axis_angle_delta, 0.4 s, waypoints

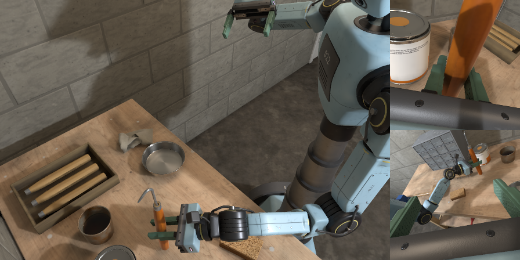R 327 -70 445, 26 90 -36, 89 -37 -27, 109. L 552 362 114, 96 -5 -28, -5 -100 0, 26. Camera 423 739 873, 4 -70 -71, -100 -5 0

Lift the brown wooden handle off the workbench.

right position: 2.4 2.8 -3.4; rotation: -0.99 0.11 0.12 8.6; gripper: 9.1
left position: 0.0 -1.9 3.6; rotation: 0.91 -0.13 -0.39 9.5; gripper: 0.0
